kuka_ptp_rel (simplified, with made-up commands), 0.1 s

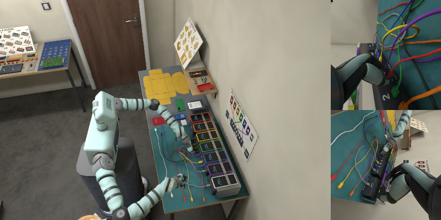R joints 53 81 -48 110 99 -44 -38, 531 -267 224, 56 -11 -82, 20 98 0, 11, tips 15 23 91, 14 56 92, 6 37 63. L joints 69 36 -81 71 65 -24 -21, 627 69 48, 58 10 -81, -18 98 0, 4, tips 11 -27 105, 13 -51 105, 5 -38 52. Torso joints 281. Base. Camera 446 -914 1635, -2 67 -75, 100 -1 -3

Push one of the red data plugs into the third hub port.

R: GRIP(10.5)
L: PTP_REL {A1 0.80, A2 0.00, A3 -1.11, A4 -0.99, A5 4.32, A6 0.80, A7 -1.89}
L: GRIP(0.0)
